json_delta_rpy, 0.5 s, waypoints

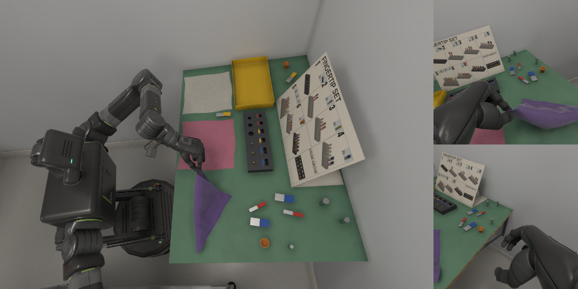R 526 -500 203, 0 42 -91, 100 0 -1, 42, tips 15 18 124, 24 75 125, 7 75 125, -10 40 66, -22 39 60. L 527 -59 156, -3 -39 -92, -99 15 -4, 0, tips 16 -39 125, 18 -52 126, 6 -45 63, -10 -43 56, -22 -42 51. Base. Camera 641 -347 846, -4 46 -89, 97 -20 -14

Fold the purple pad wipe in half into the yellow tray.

{"right": {"position": {"x": -0.1, "y": 0.1, "z": 0.1}, "thumb": {"thumb_x": 0.1, "thumb_y": 0.1, "thumb_z": 0.0}, "index": {"index_x": 0.0, "index_y": 0.1, "index_z": 0.0}, "middle": {"middle_x": 0.0, "middle_y": -0.6, "middle_z": 0.1}, "ring": {"ring_x": 0.0, "ring_y": -0.1, "ring_z": -0.7}, "little": {"little_x": 0.2, "little_y": 0.0, "little_z": 0.1}}, "left": {"position": {"x": 1.4, "y": 9.8, "z": 5.4}, "rotation": {"roll": 1.0, "pitch": 1.9, "yaw": -1.7}, "thumb": {"thumb_x": 1.2, "thumb_y": -16.7, "thumb_z": -5.9}, "index": {"index_x": 1.4, "index_y": 15.0, "index_z": -5.6}, "middle": {"middle_x": 0.0, "middle_y": 0.3, "middle_z": 0.1}, "ring": {"ring_x": -0.1, "ring_y": -0.1, "ring_z": -0.3}, "little": {"little_x": 0.4, "little_y": 0.0, "little_z": 0.1}}}
